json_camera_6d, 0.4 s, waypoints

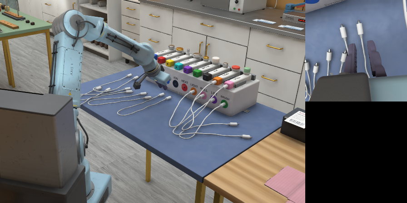R 36 -70 1578, 37 61 70, 67 34 -66, 19. Camera 706, 2 -90 -44
{"arm": {"position": [0.036, -0.070, 1.578], "rotation": [0.646, -0.710, 0.281, 0.666, 0.344, -0.662], "gripper": 0.019}}

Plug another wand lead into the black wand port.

{"arm": {"position": [0.060, -0.045, 1.614], "rotation": [0.645, -0.710, 0.282, 0.667, 0.344, -0.661], "gripper": 0.019}}
